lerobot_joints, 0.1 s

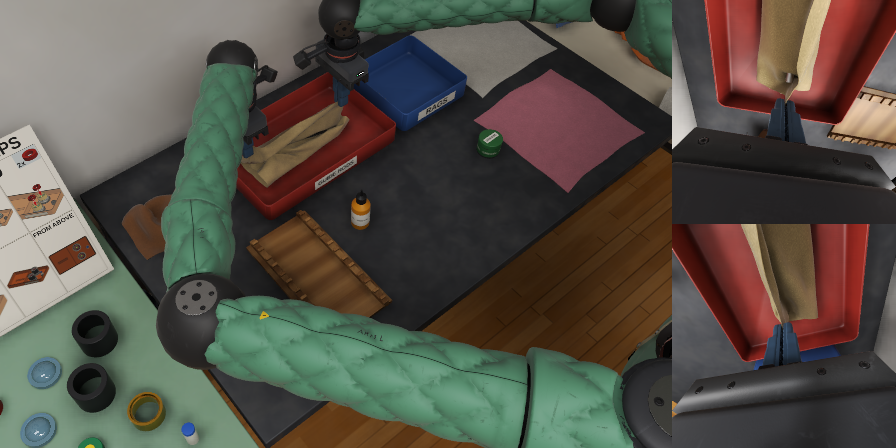R joints 88 18 -93 74 89 -86 -34, 921 22 92, 0 0 -100, 100 0 0, 2. L joints 87 39 -90 80 88 -87 -49, 926 255 92, 0 0 -100, -100 0 0, 2. Torso joints 667. Base. Camera 106 683 1091, 46 -37 -81, -62 -78 0
{"right_j1.pos": 88.4, "right_j2.pos": 17.9, "right_j3.pos": -92.6, "right_j4.pos": 73.8, "right_j5.pos": 88.8, "right_j6.pos": -85.9, "right_j7.pos": -33.9, "right_grip.pos": 2, "left_j1.pos": 87.0, "left_j2.pos": 39.0, "left_j3.pos": -90.2, "left_j4.pos": 80.2, "left_j5.pos": 87.8, "left_j6.pos": -87.1, "left_j7.pos": -48.8, "left_grip.pos": 2, "t1.pos": 667.3, "forward.pos": 0.0, "left.pos": 0.0, "turn_left.pos": 0.0}

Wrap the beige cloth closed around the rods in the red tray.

{"right_j1.pos": 88.7, "right_j2.pos": 17.6, "right_j3.pos": -92.3, "right_j4.pos": 73.1, "right_j5.pos": 89.0, "right_j6.pos": -86.3, "right_j7.pos": -34.4, "right_grip.pos": 0, "left_j1.pos": 88.1, "left_j2.pos": 38.7, "left_j3.pos": -91.1, "left_j4.pos": 79.6, "left_j5.pos": 88.7, "left_j6.pos": -87.0, "left_j7.pos": -49.0, "left_grip.pos": 3, "t1.pos": 667.0, "forward.pos": 0.1, "left.pos": 0.0, "turn_left.pos": 0.0}
